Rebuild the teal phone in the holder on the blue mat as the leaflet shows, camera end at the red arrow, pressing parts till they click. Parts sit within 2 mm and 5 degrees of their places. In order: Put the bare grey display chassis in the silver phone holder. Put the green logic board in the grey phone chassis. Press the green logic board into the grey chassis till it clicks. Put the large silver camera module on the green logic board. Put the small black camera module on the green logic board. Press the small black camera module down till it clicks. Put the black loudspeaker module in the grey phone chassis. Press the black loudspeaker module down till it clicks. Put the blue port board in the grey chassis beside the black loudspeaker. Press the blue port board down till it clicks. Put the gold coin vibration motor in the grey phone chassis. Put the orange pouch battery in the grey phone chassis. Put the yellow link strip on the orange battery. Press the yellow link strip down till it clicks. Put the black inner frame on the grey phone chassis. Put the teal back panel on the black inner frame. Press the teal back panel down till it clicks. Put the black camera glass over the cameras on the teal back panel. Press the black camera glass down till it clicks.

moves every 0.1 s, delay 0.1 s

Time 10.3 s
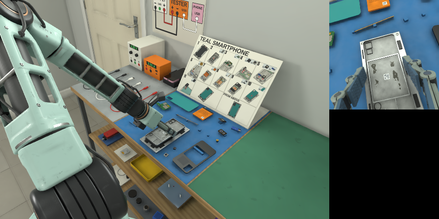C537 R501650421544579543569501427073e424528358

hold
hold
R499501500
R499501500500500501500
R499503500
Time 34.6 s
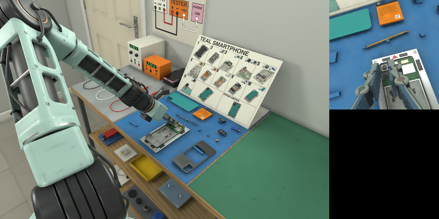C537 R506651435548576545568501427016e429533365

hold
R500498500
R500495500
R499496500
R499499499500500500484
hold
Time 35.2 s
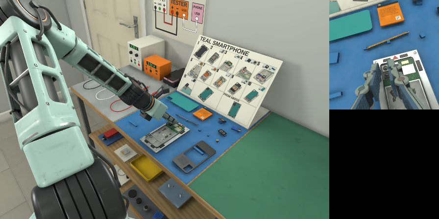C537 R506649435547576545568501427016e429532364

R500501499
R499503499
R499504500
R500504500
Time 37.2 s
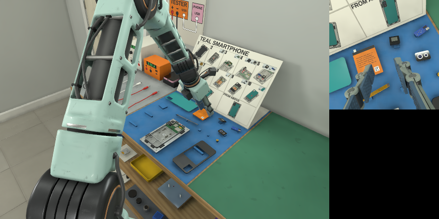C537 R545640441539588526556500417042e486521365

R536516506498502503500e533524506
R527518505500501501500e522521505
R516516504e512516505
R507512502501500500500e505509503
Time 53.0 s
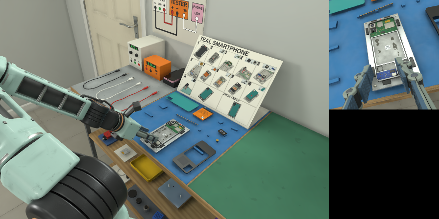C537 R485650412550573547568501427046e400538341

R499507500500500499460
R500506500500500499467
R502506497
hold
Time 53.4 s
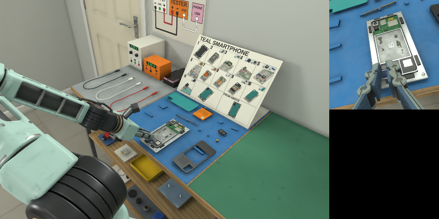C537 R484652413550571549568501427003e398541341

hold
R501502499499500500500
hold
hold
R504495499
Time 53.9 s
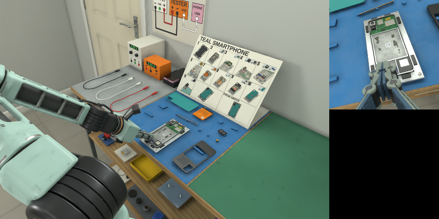C537 R484652412551571548568501427000e398542341

R509487498499499500520
R520481498499496501500
R532480498499493502500
R541483498499490502500
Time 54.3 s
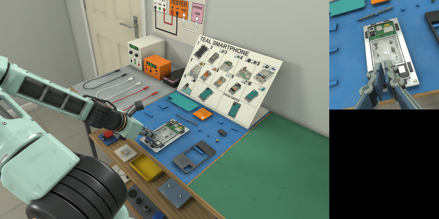C537 R489647412549572549570500429012e401537342

R545487497498489502500
R546492497498489501500
R547494498498489501500
R547497498498489501500
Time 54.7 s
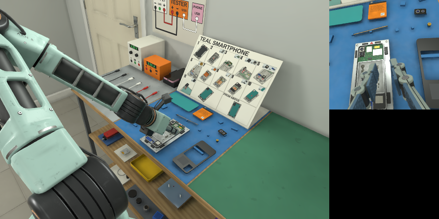C537 R508642410539575554581500441026e417531355

R548499498498489501500
R548502499498489501500
R547504500498489501500
R546508500498490501500
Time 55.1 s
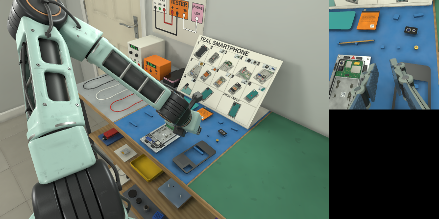C537 R529641410529577557589500455026e440532370

R542511501499491501500e550521522
R535514502e539523517
R526516504500498500500
R515514504
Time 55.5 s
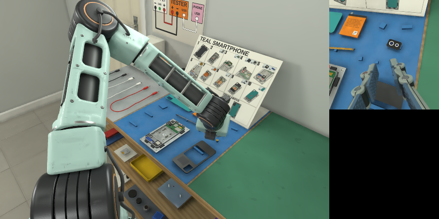C537 R547646410520579559594501467026e462541380

R507511503
R502506501
hold
hold
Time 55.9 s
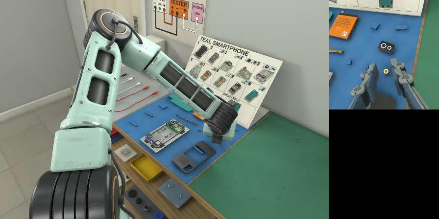C537 R552651411520578559595500468026e467545382

R500500501
hold
R501504502
R501507503500500500492
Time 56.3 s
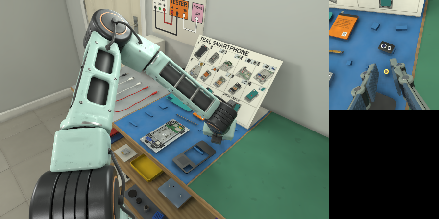C537 R552651411520578559595500467026e467545382

R501507502
R500505501
hold
hold
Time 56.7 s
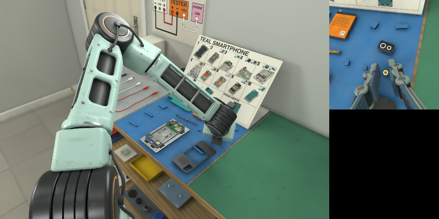C537 R552653412520578559595500468018e468547383

R500500500500500500489
hold
hold
hold
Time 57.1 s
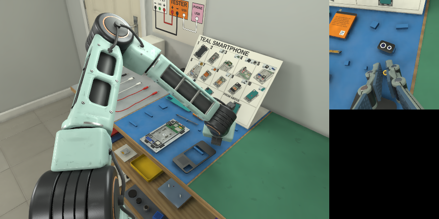C537 R552653412520578559595500468009e468548383

hold
R500500500500500500497
hold
hold
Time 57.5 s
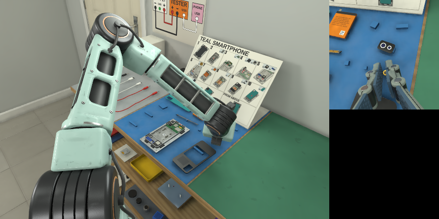C537 R552653412520578559595500468008e468548383

R498493500
R493485500
R481480501500497500500
R470479502500493500500
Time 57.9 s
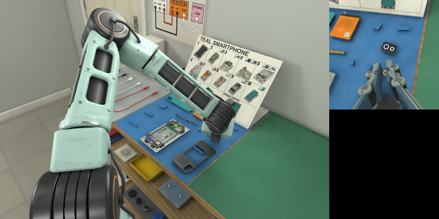C537 R549649412520578559595500468008e466545381

R466483502500489500500e480485491
R466489502500485500500
R465493503500483500500
R462495503500483501500
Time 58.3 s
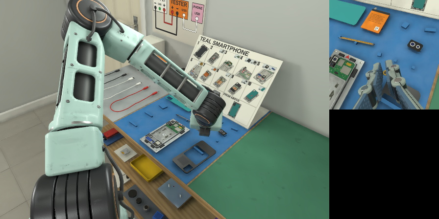C537 R535643413509578561599499486008e458538378

R461496503500483501500
R460498503500482500500e487497496
R460500503500482500500e486499497
R460502503500483501500e488499497
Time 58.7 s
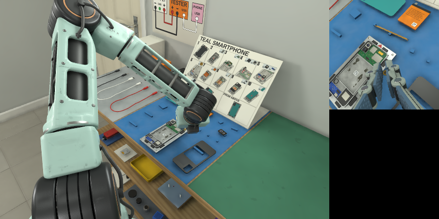C537 R517641415493578562599499512008e452534375

R462503503500483501500
R462505503500483500500
R463508503500484500500
R464510502500486501500
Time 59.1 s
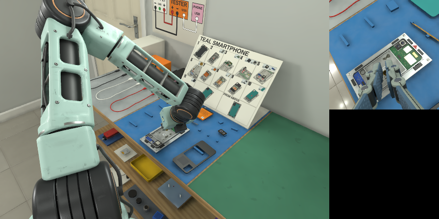C537 R500643416478578558593499537008e447534373

R469513502500491501500e487508501
R475516502500496500500
R485515501
R493512500
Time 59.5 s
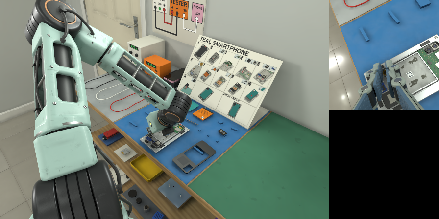C537 R488649417471578555588500547008e442537374

hold
R500502499
hold
hold
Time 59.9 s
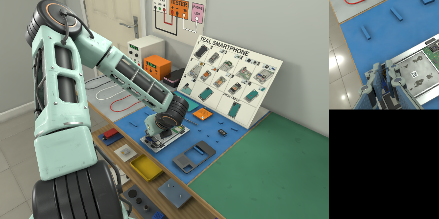C537 R487651417471578555588499547008e441539374

hold
R500501500500499501500
hold
hold
hold
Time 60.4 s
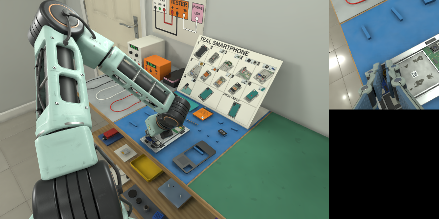C537 R487651417470578555588500548008e442539375

R501500500499500500507
hold
hold
hold
hold
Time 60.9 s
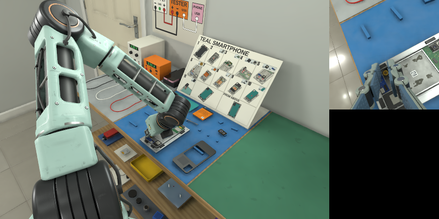C537 R487651417470579554588501548016e442539375

hold
R499497500
R499494500
hold
R500499500500500500484
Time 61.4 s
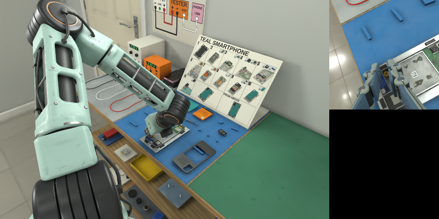C537 R487650417470578554588501548016e442538374

hold
R500501500
R500503500
R500505500
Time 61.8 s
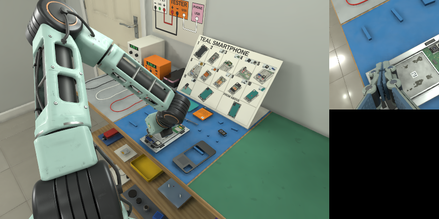C537 R487650417470578554588501548000e442538374

R500504500
R500503500
hold
hold
hold
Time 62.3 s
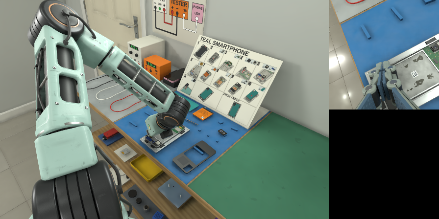C537 R487651417470578554588501548000e442539375

R503494502
R507486504500501500540
R513482508500506500540
R518483512500512500540e496490493
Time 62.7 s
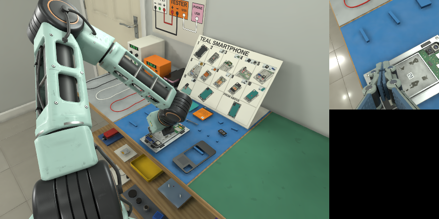C537 R489648418471578555589501546000e443537374

R519487513501516500540
R517491512501518500540
R518493512500519500540
R518494512500518500540
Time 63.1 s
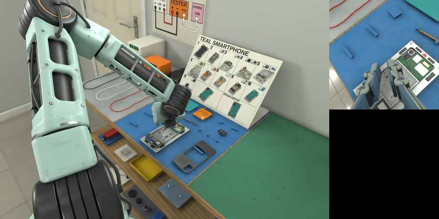C537 R497642423485578561597501523022e441533371

R520495513501518499540
R521496514501518499535
R521497514500518500500e492503499
R522498515500518500500e493504500
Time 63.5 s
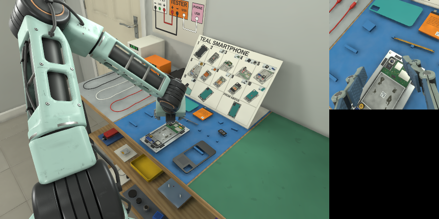C537 R506640429502578563600501496078e438532369

R522499515501518499500
R522499515501518499500
R522500515501518499500
R523501515500518499500
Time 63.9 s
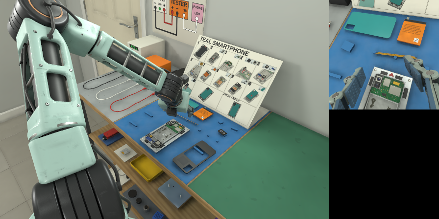C537 R516640436519577561595501469078e437533369

R523502515500518499500
R522502515500518499500
R521503514500518500500
R520503514501517500500
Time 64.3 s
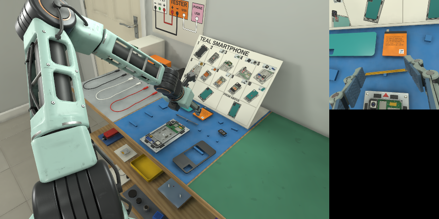C537 R526641443535577553583500444078e440534371

R518504512501515499500
R515505511500512499500e526495504
R515504512501509500500e512507508
R518507513501507500500e498523513
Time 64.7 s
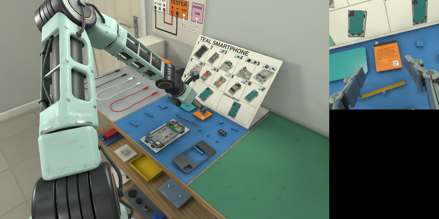C537 R534643448546577545570500428078e450532373

R520513515500504500500e501530516
R518515514500502500500e508525514
R513513509e510514509
R505508504e507506504
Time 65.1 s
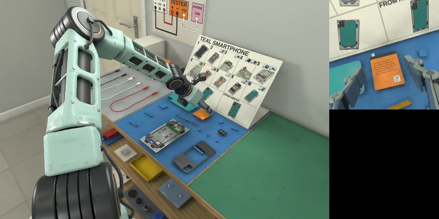C537 R542648454548577542566500425078e451543379

Re504501501
hold
R500500500
hold
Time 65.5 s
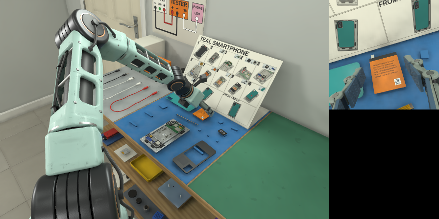C537 R542650454548576543566501425078e453545380

R501502501
R502506502
R502508503500500500492
R501506502
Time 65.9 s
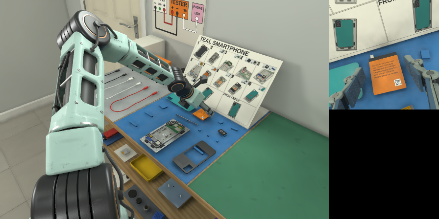C537 R543652455548577543566501425078e454546381

R500503501
R500501500
hold
hold
R500500500500500500487
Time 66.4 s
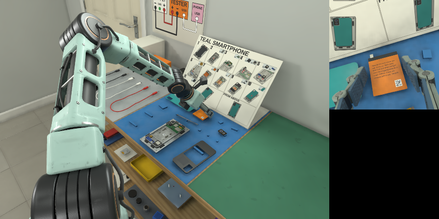C537 R543653455548576543566501425070e455547381

hold
hold
hold
hold
R500500500500500500494
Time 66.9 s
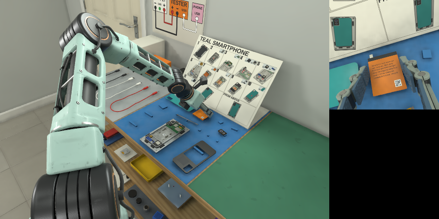C537 R543653455548576543566501425061e455547381

hold
hold
R498493499
R495485496
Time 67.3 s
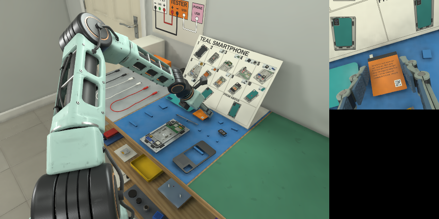C537 R543653455548576543566500425061e454547381

R485478488
R475477480
R468480474500499500500
R465487470e477472476
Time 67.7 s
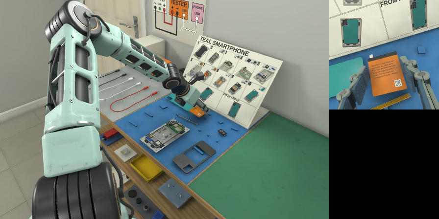C537 R537644450548576543566501425061e449538376

R464494468
R462498468499499500500
R462501468
R464504468
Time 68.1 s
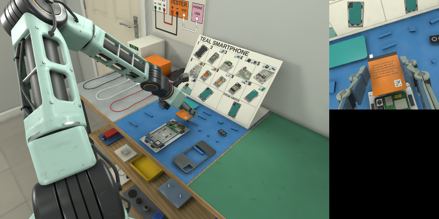C537 R521640438547576544567501426061e434531366

R464509469500499500500
R466512472
R472515478
R480517484
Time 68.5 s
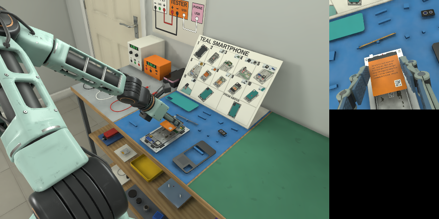C537 R505643424546576545568502427061e415535356

R489516490
R495512495
R498507499
hold
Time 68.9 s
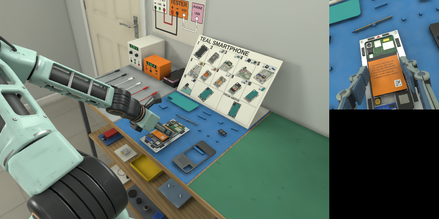C537 R499650420547576545568501427061e407543353

hold
hold
R501500500500500500514
R500500500500500500507
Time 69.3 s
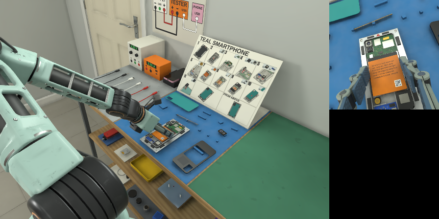C537 R499651420546577544568501427061e407543353

hold
R500500500
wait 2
R501493501
R503486503499500500540
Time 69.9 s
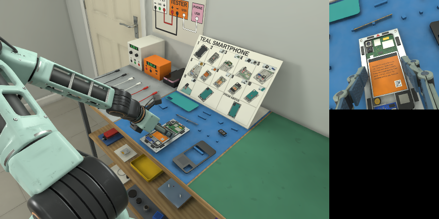C537 R499651420546577544568501427068e407543354

R508484507497499503540
R512486512494498507540e570441512
R513489511493498508540e579443510
R511491511495498506535e562463504
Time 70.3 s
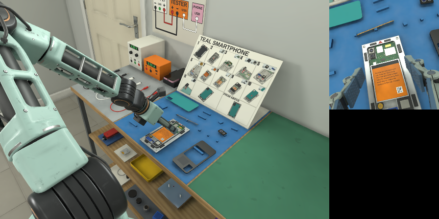C537 R502645422542581541569501428087e423527356

R507494510497498504500e532486504
R507496509497498503500e502504506
R507497507497499504500e492512508
R506498506496499504500e495511508
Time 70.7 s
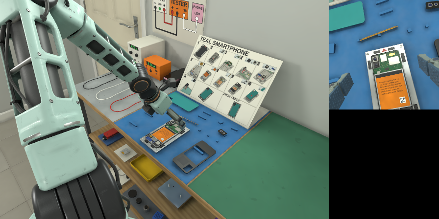C537 R506642427535586537571501429122e438519358

R510499511495498505500e503513513
R518500518492497509500e514520524
R524503523489496511500e526526531
R525505524488496511500
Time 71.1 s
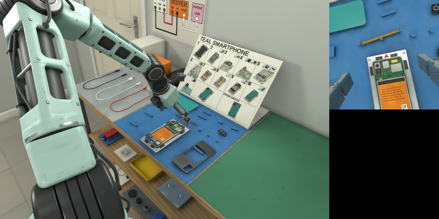C537 R511641432526592530573502431122e439526365

R523508523489496511500
R521512522490496511500
R519517519492497509500
R515520516496498505500
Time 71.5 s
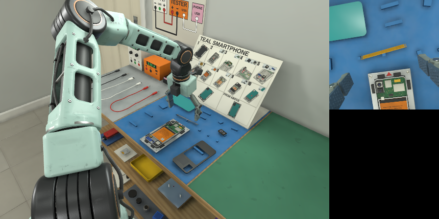C537 R521645442509599514576502435122e456540378

R509519511
R504515506501500500500
R501510503
hold
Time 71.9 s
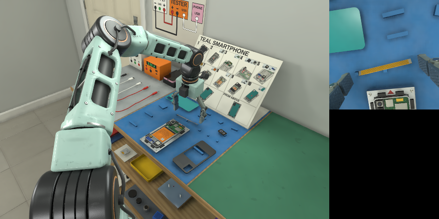C537 R526653447504599509577503436122e466550383

hold
hold
hold
R500504500
